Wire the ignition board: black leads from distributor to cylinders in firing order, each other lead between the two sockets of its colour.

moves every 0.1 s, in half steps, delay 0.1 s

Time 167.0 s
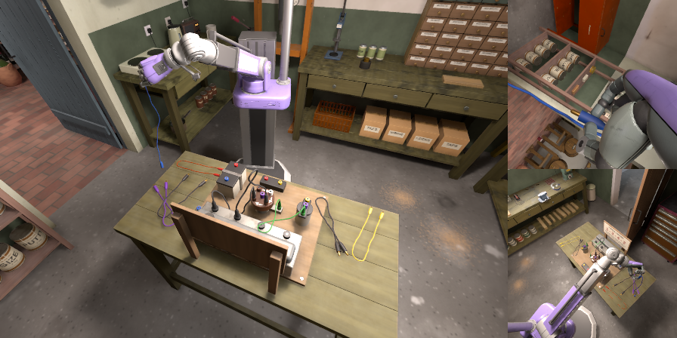C546 R401600461430539560442519421000t519536604i519559604m507533570r492529564l482531557e458583475

R549584476497498497500
R559578476
R570570475497500497500
R577564472496500495500
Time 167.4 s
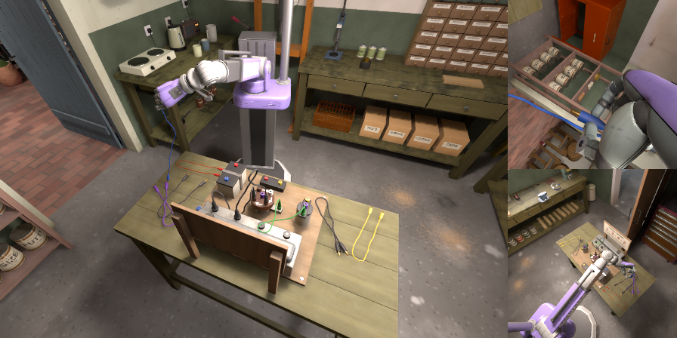C546 R411620456430540559443519420000t519536604i519559604m507533570r492529564l482531557e467599472

R581558471495500498500
R582556473496500499500
R579558471496500499500
R578560469494498502500
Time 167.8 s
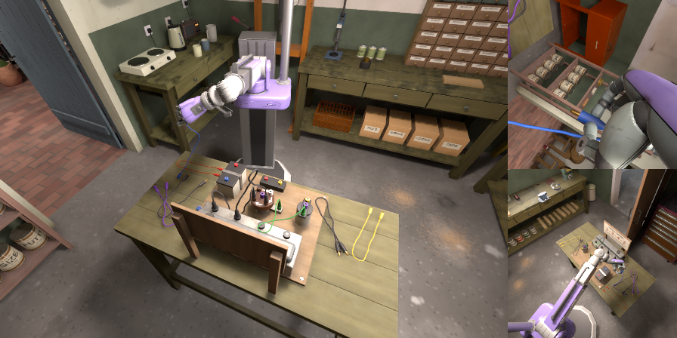C546 R429633449430542558443517420000t519536604i519559604m507533570r492529564l482531557e481610467

R576564468495496504500
R572566465496494506500
R565568463495490508500
R561572463493488509500
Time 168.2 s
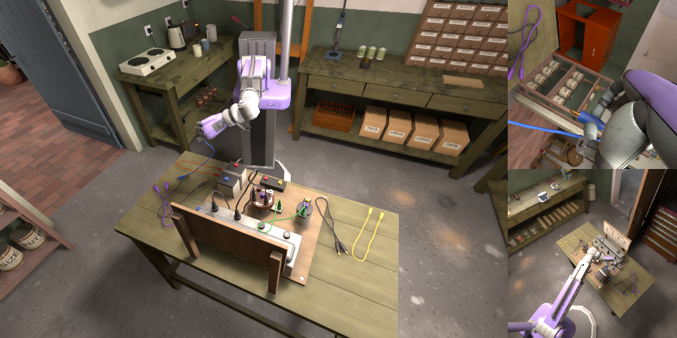C546 R445647442427541555445512418000t519536604i519559604m507533570r492529564l482531557e496623463

R559578464493486509500
R556580461493484509500
R550578463493484509500
R543576467492486507500
